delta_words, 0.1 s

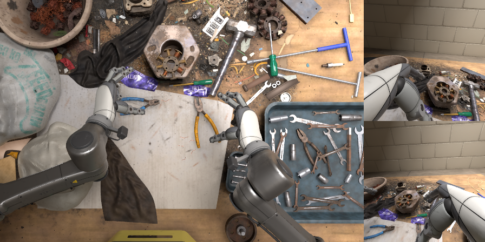R 101 819 48, -57 81 16, 28 1 96, 104, tips 9 -10 133, 25 113 135, 7 113 135, -11 43 71. L -128 841 125, 56 79 25, 36 4 -93, 104, tips 9 10 133, 26 -112 135, 7 -113 135, -11 -44 71. Camera 1058, 0 100 5, 100 0 0

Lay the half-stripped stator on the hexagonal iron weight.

done
